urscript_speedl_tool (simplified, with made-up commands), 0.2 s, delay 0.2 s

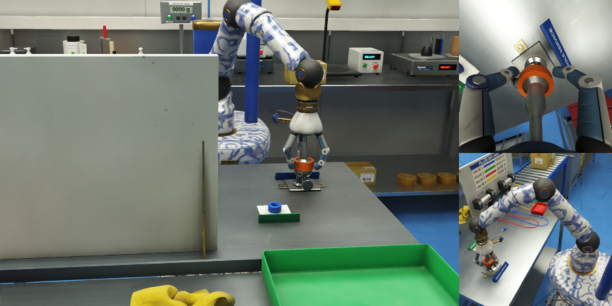R 214 477 1338, 0 100 0, 85 0 52, 64, tips 0 -40 146, 35 20 146, -34 20 146. Base. Camera 1400, 0 32 95, 100 -1 0

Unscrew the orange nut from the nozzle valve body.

speedl(in_tool([0.000, 0.000, 0.000, 0.00, 0.00, 2.06]), a=5)
rq_move(138)
set_thumb([0.000, 0.000, 0.000])
set_index([0.000, 0.000, 0.000])
set_middle([-0.005, 0.004, 0.000])
set_base([0.000, 0.000, 0.00])
